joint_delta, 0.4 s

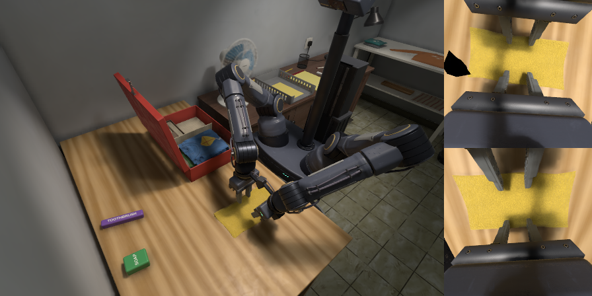R joints -16 54 29 85 -41 63 -31, 456 72 44, 0 7 -100, 100 4 0, 36. L joints 32 34 35 105 -16 46 -78, 453 155 42, 1 -47 -88, -100 -4 0, 37. Torso joints 422. Base. Camera 888 473 802, -47 -59 -66, -79 61 2

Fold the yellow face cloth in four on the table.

R501502498502499496500500 L499503498503498494501500 B500500500
